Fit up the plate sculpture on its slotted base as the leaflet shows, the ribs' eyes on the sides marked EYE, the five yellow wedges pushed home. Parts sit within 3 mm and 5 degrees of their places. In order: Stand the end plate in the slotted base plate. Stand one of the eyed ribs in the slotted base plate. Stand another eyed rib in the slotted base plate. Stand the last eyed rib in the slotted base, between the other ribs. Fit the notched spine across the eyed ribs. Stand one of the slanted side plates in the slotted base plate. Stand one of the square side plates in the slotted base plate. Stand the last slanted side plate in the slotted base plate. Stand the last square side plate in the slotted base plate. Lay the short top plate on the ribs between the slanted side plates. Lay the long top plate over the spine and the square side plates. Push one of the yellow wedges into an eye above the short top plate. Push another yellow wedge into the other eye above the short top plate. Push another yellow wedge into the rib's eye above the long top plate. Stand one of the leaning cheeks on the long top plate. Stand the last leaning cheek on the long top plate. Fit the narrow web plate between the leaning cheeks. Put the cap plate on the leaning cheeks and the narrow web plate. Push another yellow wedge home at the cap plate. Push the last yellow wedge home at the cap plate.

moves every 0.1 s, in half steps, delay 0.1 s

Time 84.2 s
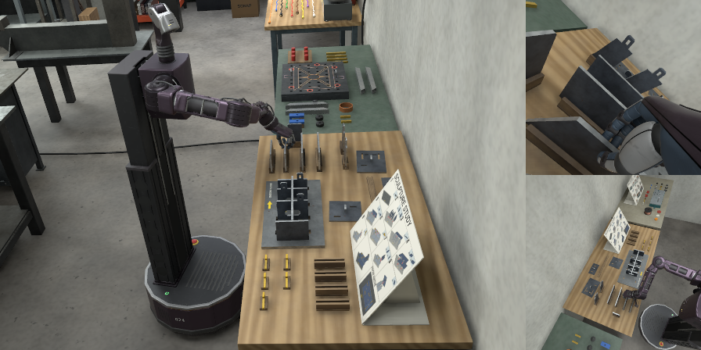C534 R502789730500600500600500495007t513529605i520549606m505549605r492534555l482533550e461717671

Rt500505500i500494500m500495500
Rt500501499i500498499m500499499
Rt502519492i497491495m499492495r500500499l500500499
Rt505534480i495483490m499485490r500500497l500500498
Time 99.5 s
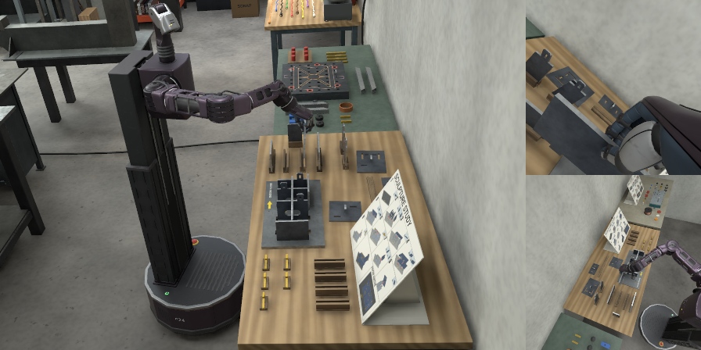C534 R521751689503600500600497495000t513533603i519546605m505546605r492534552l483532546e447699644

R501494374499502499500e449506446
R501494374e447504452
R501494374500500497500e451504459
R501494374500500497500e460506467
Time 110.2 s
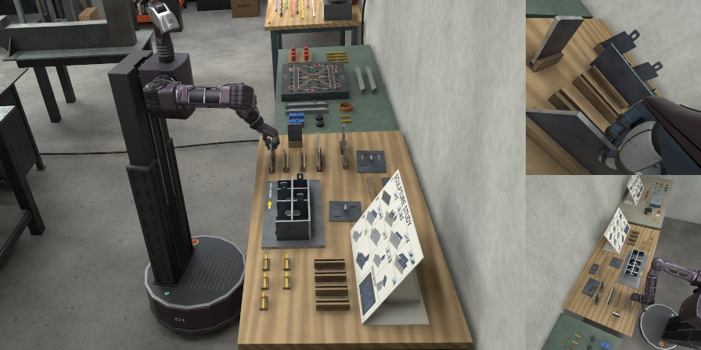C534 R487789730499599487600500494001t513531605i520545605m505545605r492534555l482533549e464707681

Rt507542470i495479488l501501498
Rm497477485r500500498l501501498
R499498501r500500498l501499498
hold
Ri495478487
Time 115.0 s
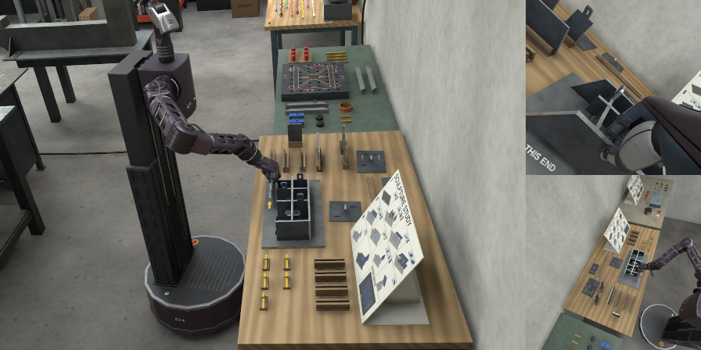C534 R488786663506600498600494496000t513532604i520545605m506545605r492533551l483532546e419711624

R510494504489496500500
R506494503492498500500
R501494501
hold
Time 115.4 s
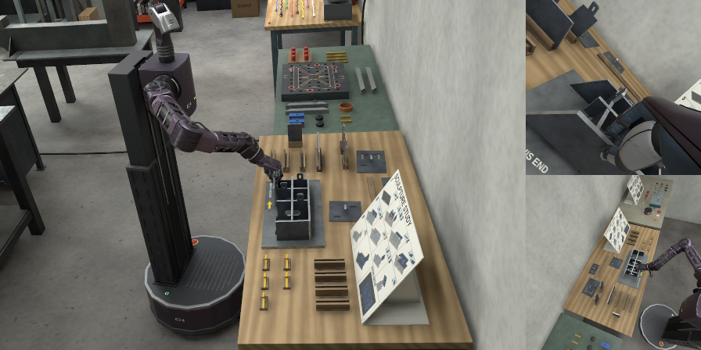C534 R489786663506599492600494498000t513532604i520545605m506545605r492533551l483532546e422710625

hold
hold
hold
R499494504
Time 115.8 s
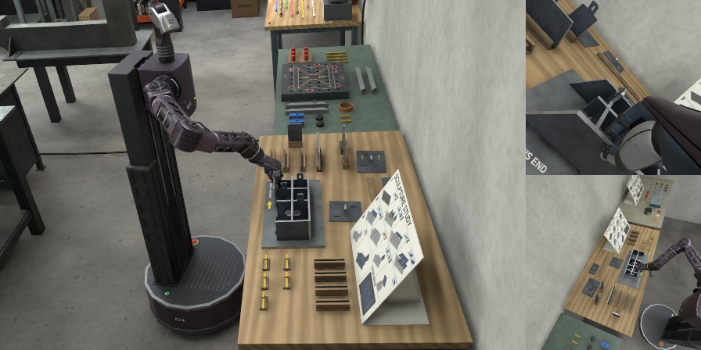C534 R489786663506599492600494498000t513532604i520545605m506545605r492533551l483532546e422710625

R497494506
Re501496501
hold
hold
hold
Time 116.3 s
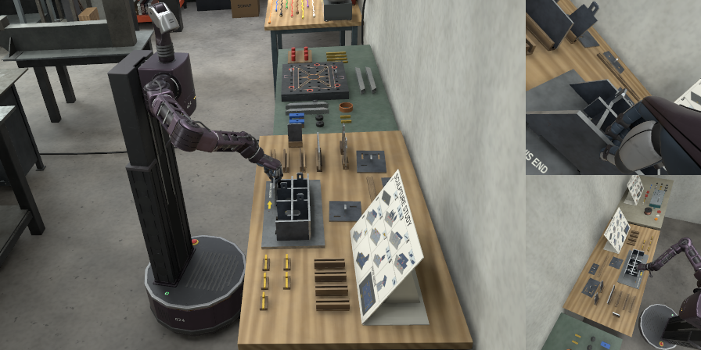C534 R489785663506599492600494498000t513532604i520545605m506545605r492533551l483532546e422710625

R500496503
R503500503
R506502503
R507502504
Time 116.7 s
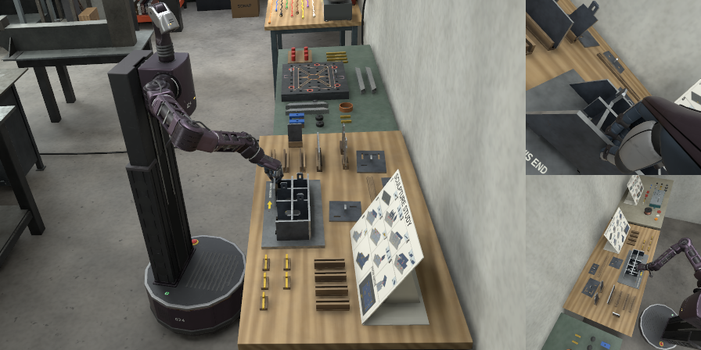C534 R490786663506599492600494498000t513532604i520545605m506545605r492533551l483532546e423710625

R504504504
R500504503
R497506503
R499506501
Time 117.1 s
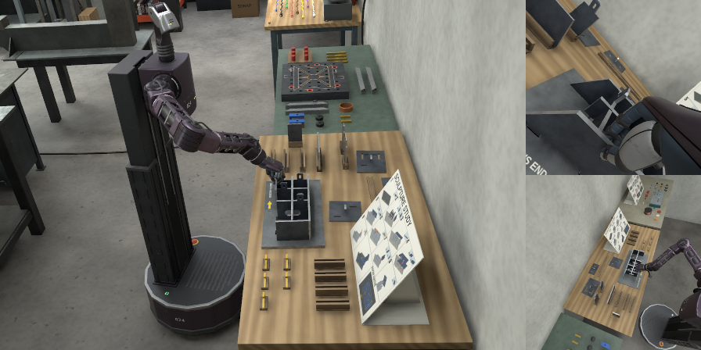C534 R491788663506599492600494498000t513532604i520545605m506545605r492533551l483532546e424711626

R499506501
R500506503
R500506503
R497506503
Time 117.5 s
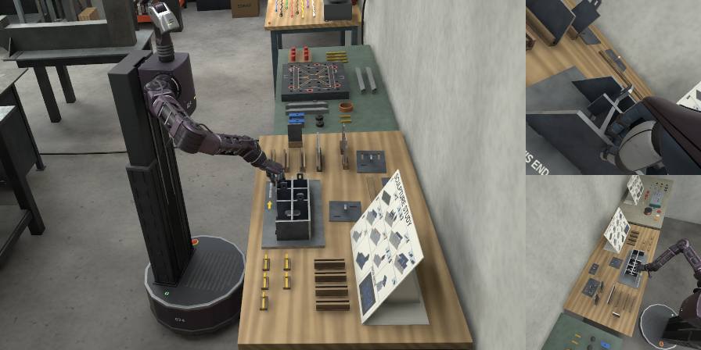C534 R491790663506599492600494498000t513532604i520545605m506544605r492533551l483532546e424713626

R497506503
hold
R500496503
hold
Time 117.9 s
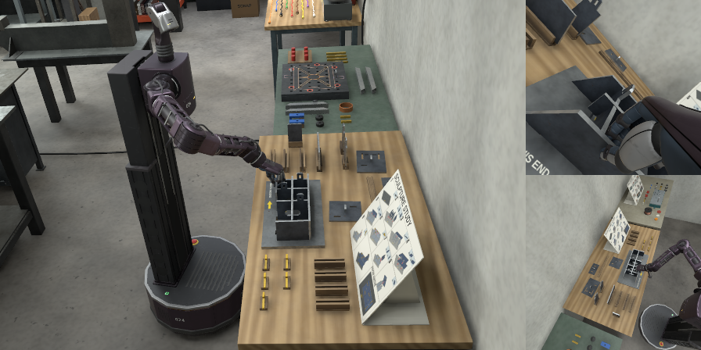C534 R491790663506599492600494498000t513533604i520545605m506545605r492533551l483532546e424713626

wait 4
R497500503t503528486i497486494m498486492l499500500
R497498503t500505498i499498499m500497499l499500500
Rt500498500i500502500m500502500l501500500
Rt500497500i500504500m500503500l501500500
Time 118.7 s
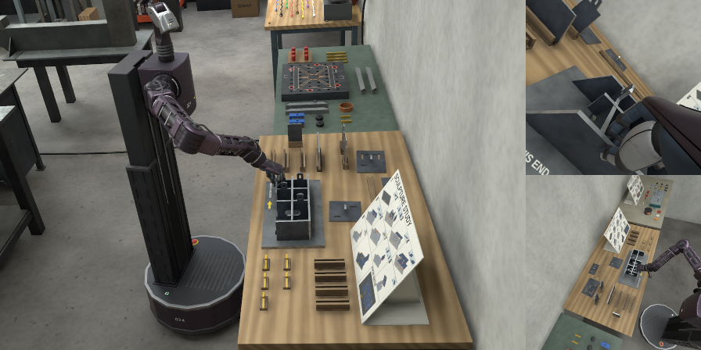C534 R491790663506599492600494498003t513530604i520546605m506546606r492533551l482532546e424713626

Rt500494500i500507500m500508500r500500501l501500501
R497494503t500491500i500510500m500512499r500500502l500500502
R496476502t500494500i500507500m499508499r500501503l500500503
R499454501r500501503
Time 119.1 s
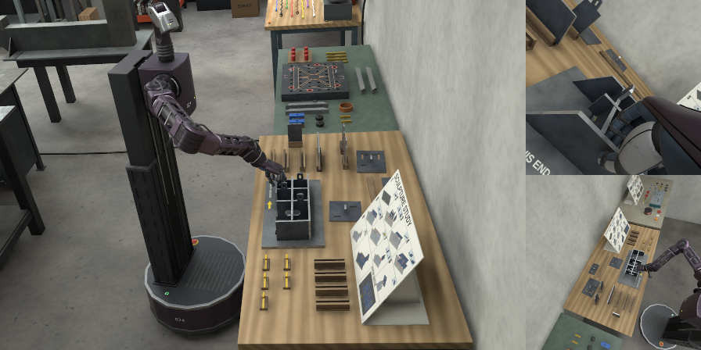C534 R491788663506599492600494498021t513523604i520556605m506556605r492534553l483532548e423712626

R504432507m499500500r500500502l500501502
R513422521
R532440553501500501500r500500501
R553466584503500503500
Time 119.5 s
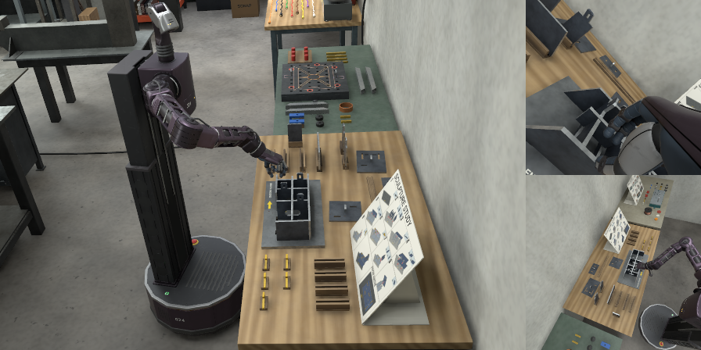C534 R493776666506599492600494498022t513522604i520556605m505557605r492534555l482533549e425705626

R566486599503502503500e593488564
R569496602503502503500e594494573
R568498603504502501500e588496581
R565498603504500501500
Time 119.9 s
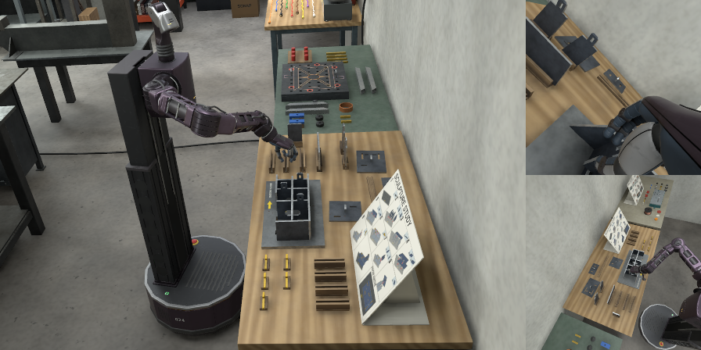C534 R507774687503600495600496496022t513522604i520556605m505557605r492534555l482533550e444704641

R566496602504500501500
R565498603
R566498602503502500500
R565498603504502501500e549510602
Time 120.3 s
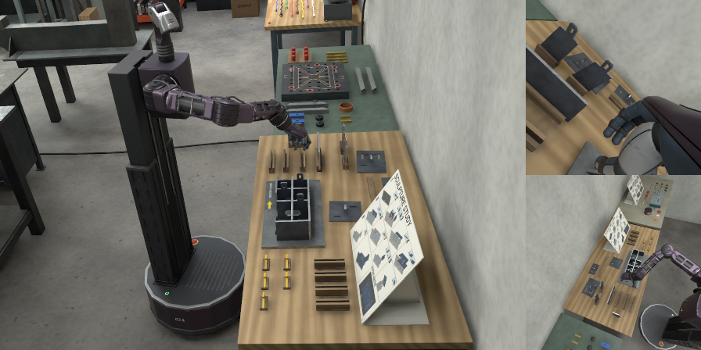C534 R519774705502600497600498496022t513522604i520556605m505557605r492534555l482533550e457707659

R566498602
R565500600503500500500
R559510592503500500500
R550522575503500500500e511548599
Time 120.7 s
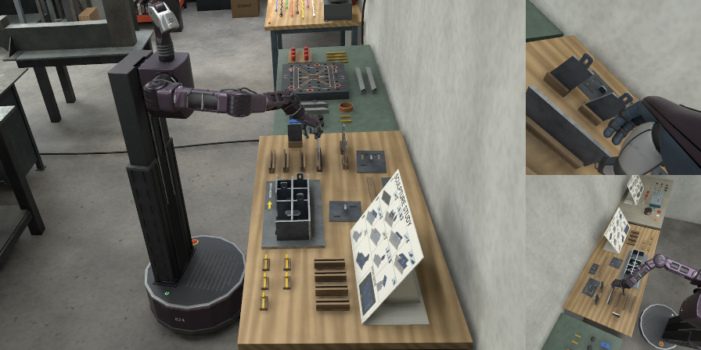C534 R534774727500600500600500495022t513522604i520556605m505557605r492534555l482533550e464711682

R528538543e502556565
R510544515e494554530
R500532500
hold
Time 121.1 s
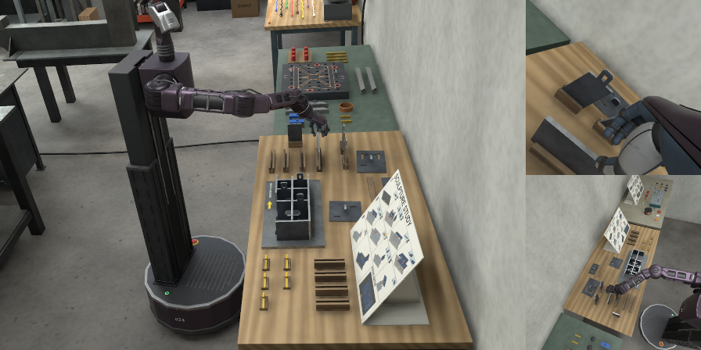C534 R538782733500600500600500495022t513522604i520556605m505557605r492534555l482533550e464720691

hold
hold
hold
hold
R499500499
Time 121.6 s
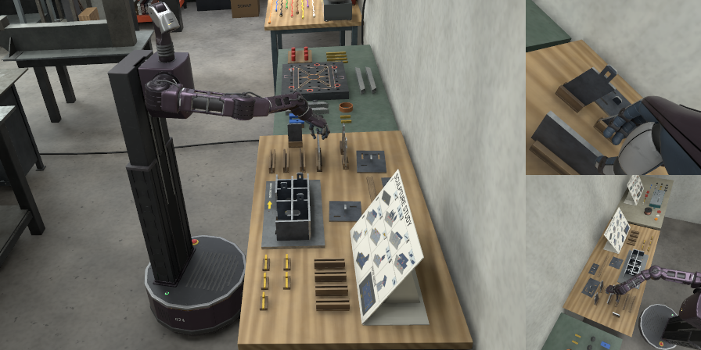C534 R538782733501600500600499495022t513522604i520556605m505557605r492534555l482533550e464721691

R497500497
hold
hold
hold
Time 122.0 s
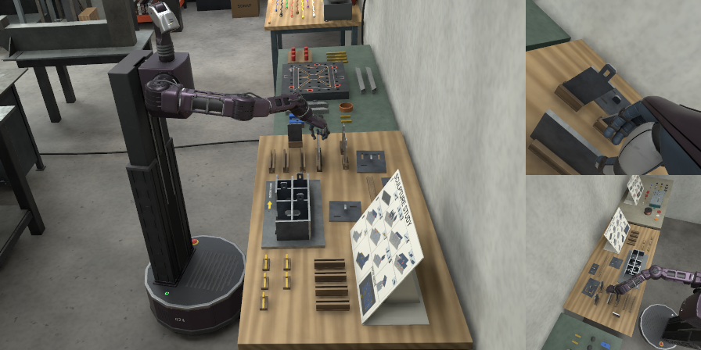C534 R538782732501600500600499495022t513522604i520556605m505557605r492534555l482533550e464721690

R500512500
R499528499499502501500e493532510
R499536499e490542513
R497532500e489540512
R499518501
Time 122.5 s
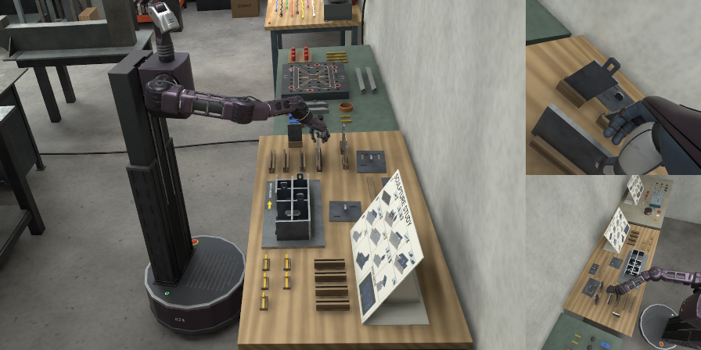C534 R538788732500600500600500494022t513522604i520556605m505557605r492534555l482533550e462727692

hold
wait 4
R497498503
hold
hold
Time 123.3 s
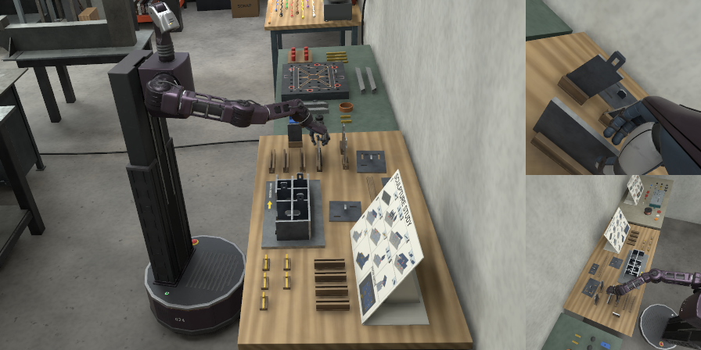C534 R538789732500600500600500494022t513522604i520556605m505557605r492534555l482533550e462728693

hold
R499500501t500505500i500495500m500496500
hold
Ri500494500m500496500
Rt500504500i500494500m500496500
R497500500t500504500i500494500m500496500
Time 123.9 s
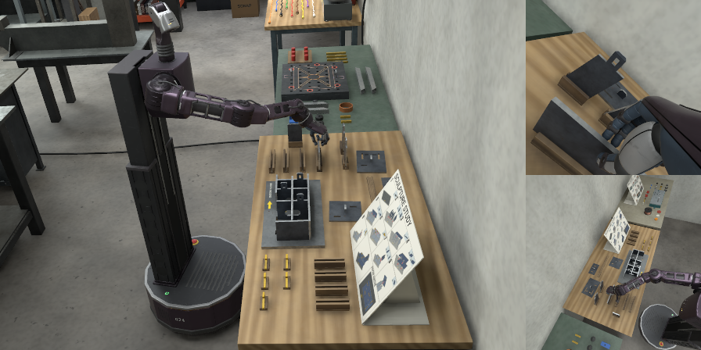C534 R538789732500600500600500494011t513527604i520550606m505552605r492534555l482533550e462728693

Rt500504500i500494500m500495500
Rt500505500i500494500m500495500
Rt499500500i500498499m500495500
Ri499499499m500495500
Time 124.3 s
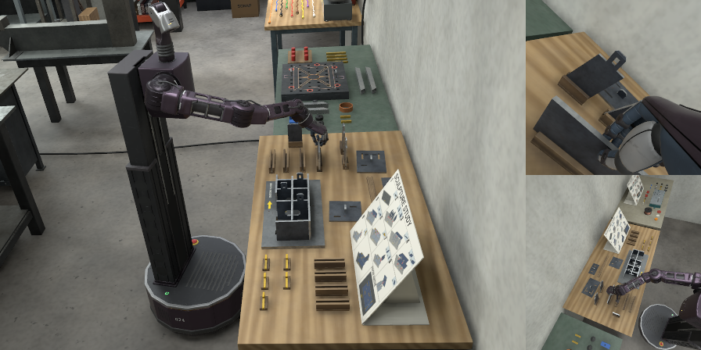C534 R538789732500600500600500494004t513529605i521545607m505546605r492534555l482533550e462728693

R499500501t500511496i498492497m500497498
Rt503530487i496486494m499491494r500500498l500500499
Rt507543473i494480489m499485489l500500498
Rt508546468i492478488m499483488r500500497
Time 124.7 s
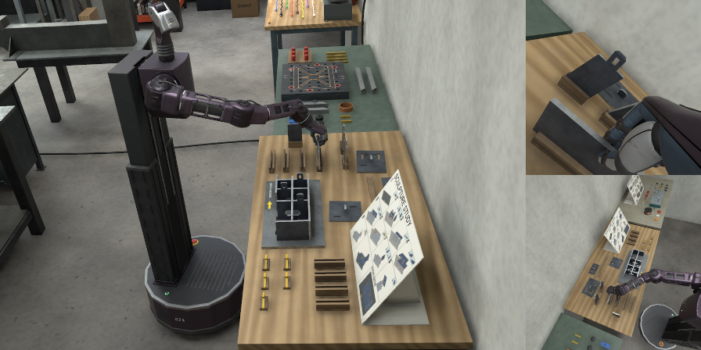C534 R538789732500600500600500494001t513529605i521542605m504543604r492534554l482533549e462729693

Ri492478487l501499497
Rt507543469
Ri492476486m499482488
hold
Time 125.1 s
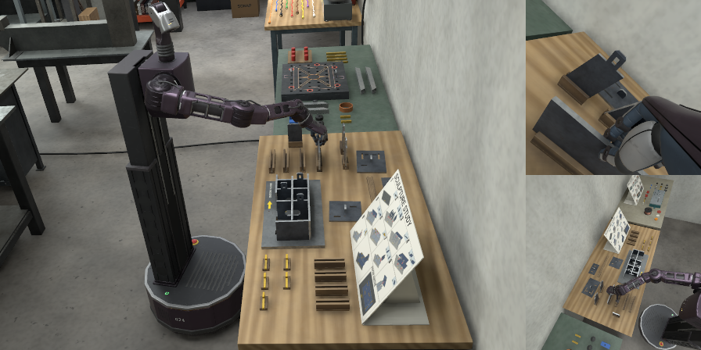C534 R538789732500600500600500494000t513532604i520544606m505544604r492534552l483532546e462729693

hold
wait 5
R497480503
R497460503
R499430501
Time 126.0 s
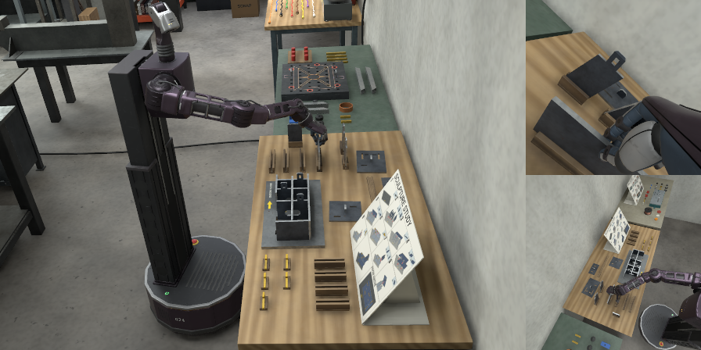C534 R538787732500600500600500494000t513532604i520544606m505544604r492534552l483532546e462727692

R497406500
R496386499
R494378494e511434474
R484382474e502436449
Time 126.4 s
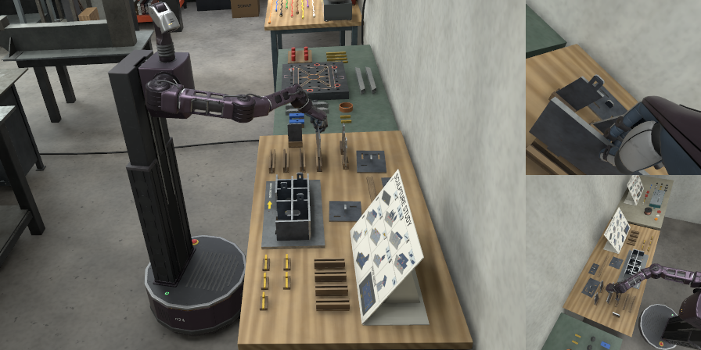C534 R537764731500600500600500494000t512532604i520544606m505544605r492534552l483532546e464717686

R469394446e491442420
R457422418501500499500e479448394
R448450398e468454386
R442474387500500500500e453470381
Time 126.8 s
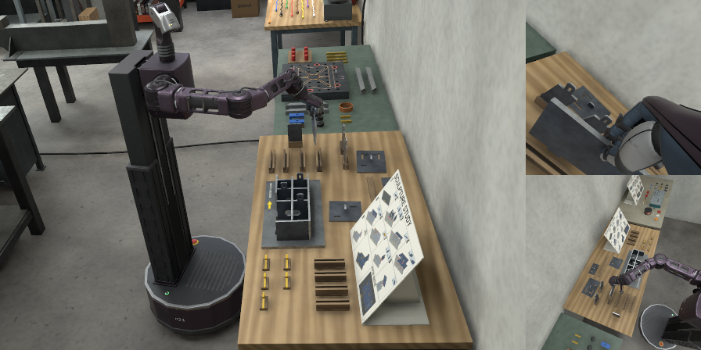C534 R530752717501600500600499494000t512532604i520544606m505545605r492534552l483532546e461707667

R442486384499500499500e442484384
R441498385e435498391
R442498387500500500500e428500398
R442498387500500500500e420500407
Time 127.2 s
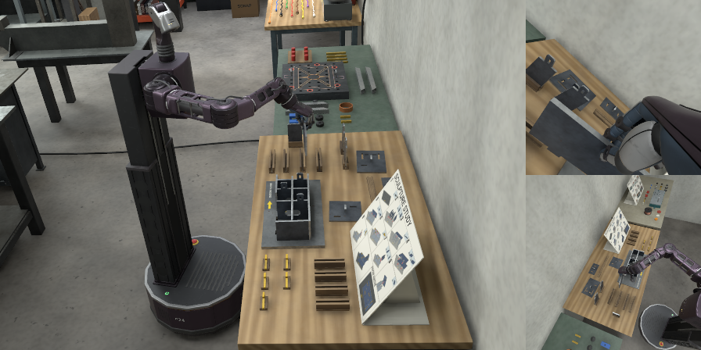C534 R519751694503600500600497495000t512532604i520544606m505545605r492534552l483532546e448705645

R441498388e414498413
R439496387500500497500e406502422
R441496388e405506432
R442496390
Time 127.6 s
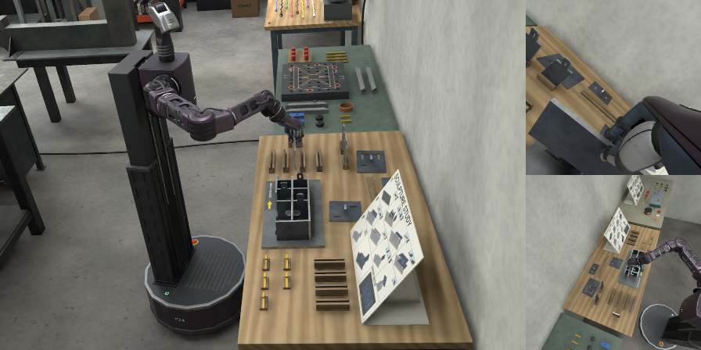C534 R507751670504600500600496495000t512532604i520544606m505545605r492534552l483532546e429706629

R442494390
R444494388499500499500
R442496390
R444502391
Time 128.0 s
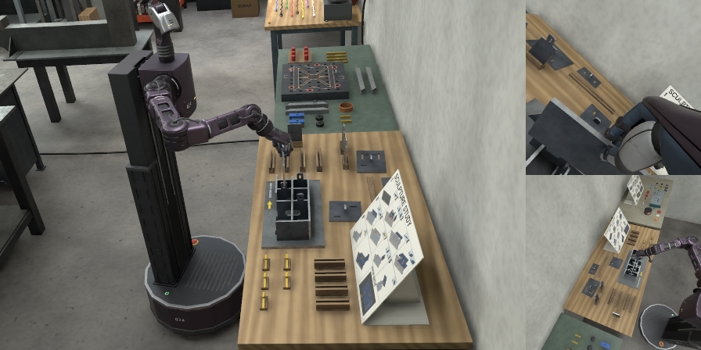C534 R495751645505600500600495495000t512532604i520544606m505545605r492534552l483532546e410707620

R445512392500500497500
R450536402
R456564416e443506493
R470590447
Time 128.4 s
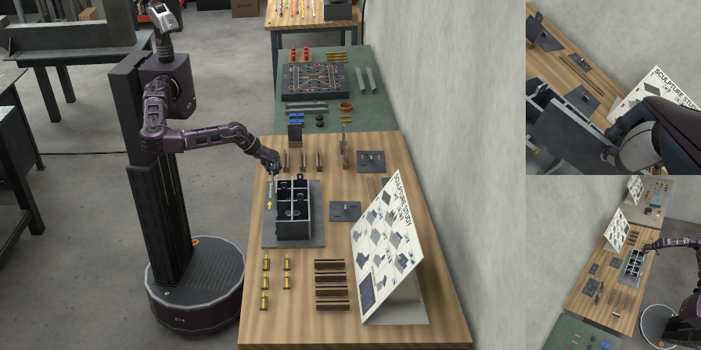C534 R486762625506600500600494495000t512532604i520544606m505545605r492534552l483532546e395708617

R485602475
R494598497
R499582504
R499562507
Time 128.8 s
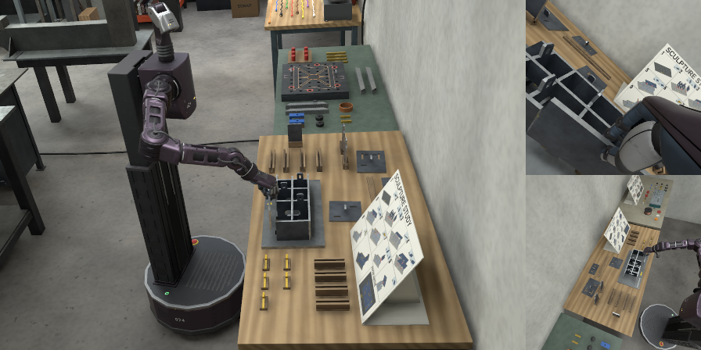C534 R485781623506600500600494495000t512532604i520544606m505545605r492534552l483532546e396713618

R497544506
R497520503
hold
hold
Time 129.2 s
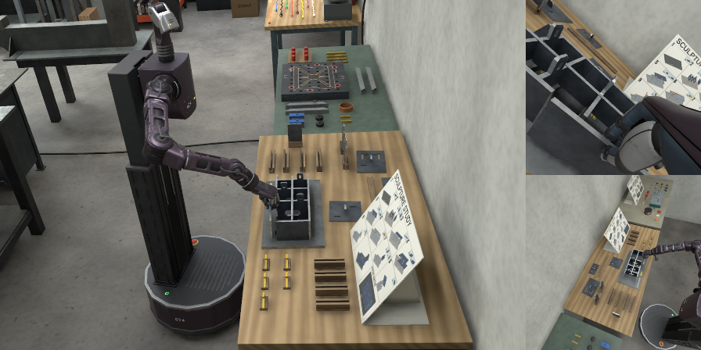C534 R485786623506600500600494495000t512532604i520544606m505545605r492534552l483532546e398716618

hold
hold
hold
R497492506
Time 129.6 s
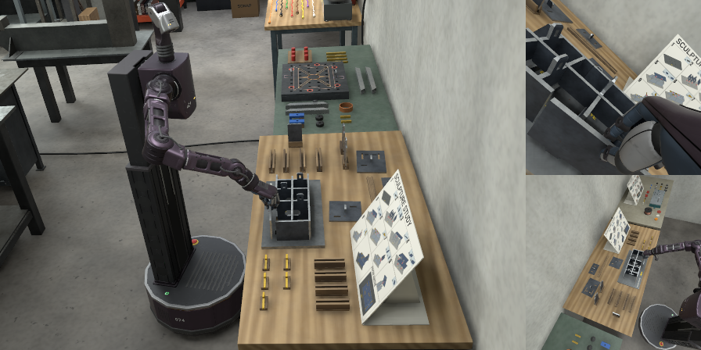C534 R485786623506600500600494495000t512532604i520544606m505545605r492534552l483532546e398716618

hold
hold
R499492504
hold
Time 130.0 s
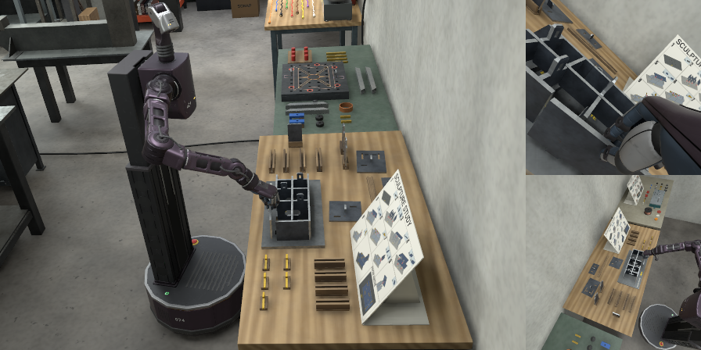C534 R485786624506600500600494495000t512532604i520544606m505545605r492534552l483532546e398716618

hold
R500494506500502500500
R504496507
R507496507500504500500
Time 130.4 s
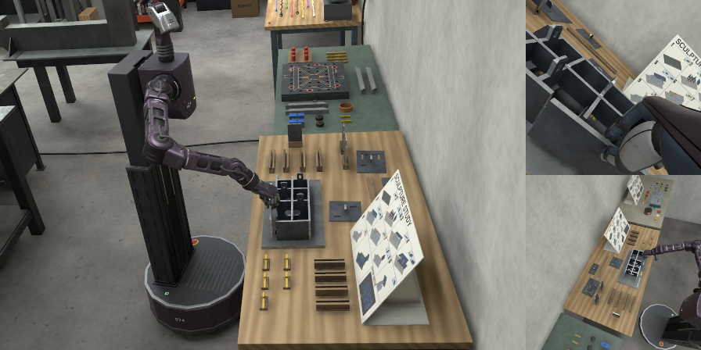C534 R486786624506600500600494494000t512532604i520544606m505545605r492534552l483532546e399716618

R507496507
R507496507499504499500
R507496507
R510494507500504500500
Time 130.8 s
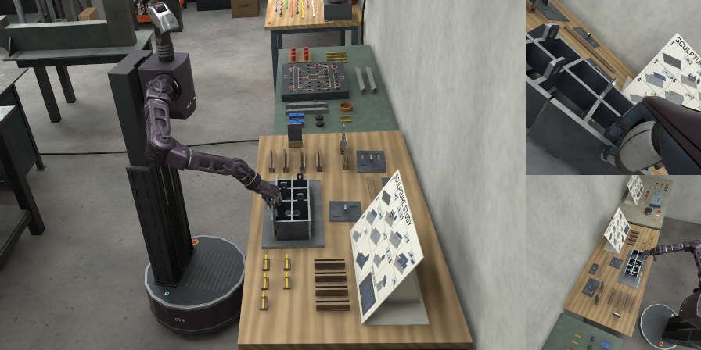C534 R487786625506600500599494492000t512532604i520544606m505545605r492534552l483532546e400717619

R510494507500504500500
R509494508
R504496507500502500500
R503498506
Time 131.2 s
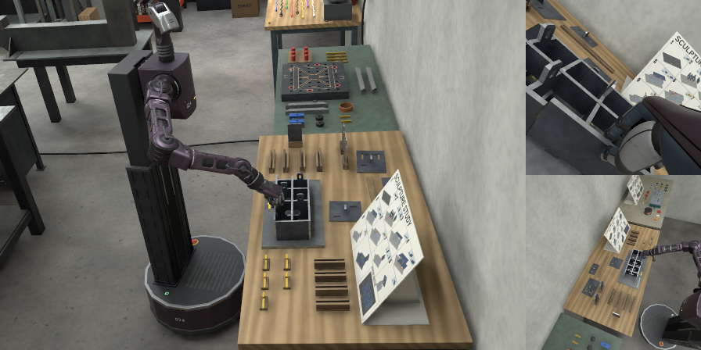C534 R489787625506600500599494490000t512532604i520544606m505545605r492534552l483532546e402718619

R502502504
R500504503
R499506504
R499506504
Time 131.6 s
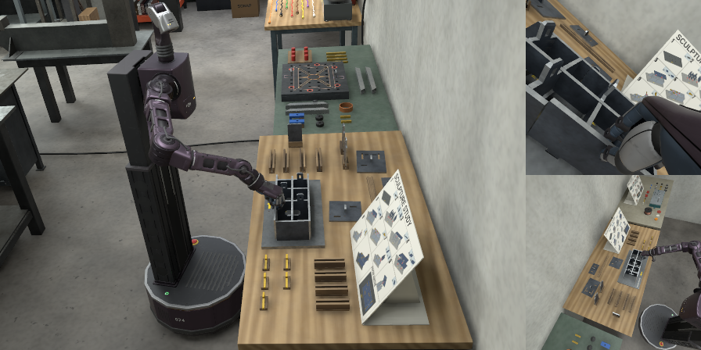C534 R489788625506600500599494489000t512532604i520543606m505545605r492534552l483532546e403719620

R499506504
R499504504
R499504504
R499504504
